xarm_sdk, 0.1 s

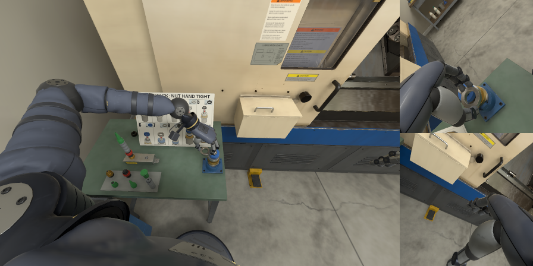R 423 -359 345, 0 0 -100, 98 17 0, 96, tips 15 -12 123, 21 106 124, 4 106 125, -13 107 122, -28 104 102. L 449 135 176, 0 0 -100, -12 99 0, 34, tips 15 -21 124, 24 -70 126, 6 -69 125, -10 -43 56, -22 -42 51. Base. Head 22 50. Camera 122 29 699, 60 24 -77, 37 -93 0
right.set_servo_cartesian([422.7, -358.7, 345.1, 179.8, 0.2, 100.0])
right.set_gripper_position(850)
right.move_thumb(15.0, -12.1, 123.1)
right.move_index(21.1, 105.7, 124.2)
right.move_middle(4.0, 106.3, 125.3)
right.move_ring(-12.5, 106.7, 121.6)
right.move_little(-28.1, 104.4, 102.2)
left.set_servo_cartesian([449.4, 134.9, 176.4, -179.8, -0.3, -173.2])
left.set_gripper_position(303)
left.move_thumb(15.3, -20.6, 124.2)
left.move_index(24.0, -70.1, 125.6)
left.move_middle(6.4, -69.4, 124.9)
left.move_ring(-10.3, -43.0, 55.8)
left.move_little(-22.0, -42.1, 51.1)
base.move(0.0, 0.0, 0.0)
head.move(21.9, 50.0)

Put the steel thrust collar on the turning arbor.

right.set_servo_cartesian([422.5, -358.8, 345.0, 179.8, 0.2, 100.0])
right.move_thumb(14.9, -12.0, 123.1)
right.move_ring(-12.6, 106.7, 121.6)
right.move_little(-28.2, 104.3, 102.2)
left.set_servo_cartesian([473.0, 108.9, 179.1, -179.5, 0.1, -166.9])
left.set_gripper_position(175)
left.move_thumb(16.2, -38.4, 120.2)
left.move_index(23.2, -60.5, 123.4)
left.move_middle(6.3, -60.8, 122.1)
left.move_ring(-10.5, -43.3, 55.5)
left.move_little(-21.3, -41.2, 50.8)
